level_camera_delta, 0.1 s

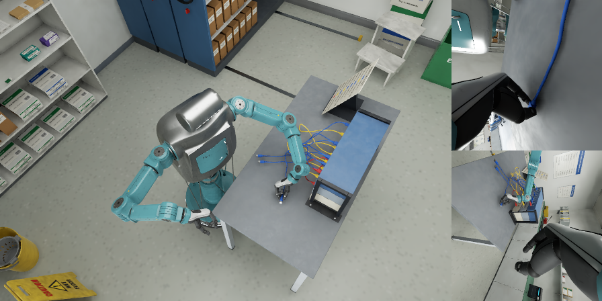R -176 1336 421, 41 76 -51, 79 -1 62, 14, tips 15 26 124, 15 68 126, 6 44 74. L 173 1710 713, -4 78 -62, 96 -15 -25, 1, tips 15 -35 124, 16 -58 125, 7 -44 64. Base. Camera 2526, -7 85 52, 100 9 0

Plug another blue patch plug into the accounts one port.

R500500500t500500500i500500500m500500500 L499484502501500500499t503473488i505527487m500500500 B500500500
